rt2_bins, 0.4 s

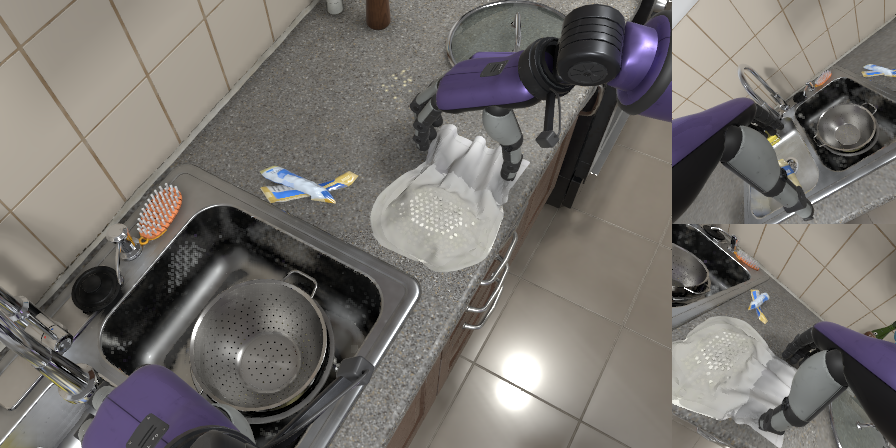R 730 -672 955, 0 0 -100, 100 2 0, 139, tips 26 -1 218, 37 165 219, 7 165 219, -22 166 213, -48 167 187. L 730 2 1167, 0 0 -100, -100 0 0, 168, tips 26 19 216, 37 -182 218, 7 -183 219, -22 -184 213, -49 -181 180. Camera 460 16 1902, 36 -39 -85, -84 -54 -10

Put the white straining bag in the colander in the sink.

0 127 127 129 128 128 128 43 128 128 128 128 128 128 128 128 128 128 128 128 128 128 128 127 128 129 128 128 128 0 128 128 128 128 128 128 128 128 128 128 128 128 128 128 128
